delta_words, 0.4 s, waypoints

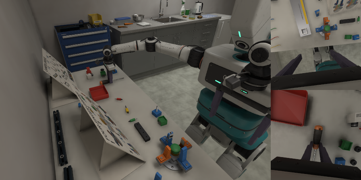R -212 618 1021, -6 99 12, -46 -14 88, 27. L 315 397 347, 0 100 0, -50 0 86, 128. Base. Camera 636, -1 57 82, 100 2 0

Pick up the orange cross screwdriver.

R up 22 near 1 ccw 1 close 27 L left 18 down 1 away 5 tipaway 5 cw 1 close 36 B500500500
